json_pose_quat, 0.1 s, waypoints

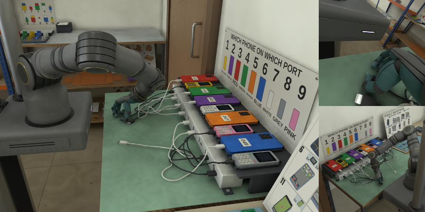R 277 78 -1, -29 -24 -93, -63 77 0, 10, tips 14 23 90, 15 55 91, 5 37 62. Base. Camera 297 -776 502, 14 88 -46, 99 -15 1
{"arm": {"position": [0.277, 0.078, -0.001], "rotation": [0.180, 0.330, -0.924, 0.065], "gripper": 0.010, "thumb": [0.014, 0.023, 0.090], "index": [0.015, 0.055, 0.091], "middle": [0.005, 0.037, 0.062]}, "base": [0.000, 0.000, 0.000]}

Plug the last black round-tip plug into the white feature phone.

{"arm": {"position": [0.278, 0.080, 0.000], "rotation": [0.180, 0.329, -0.925, 0.065], "thumb": [0.015, 0.023, 0.090]}}
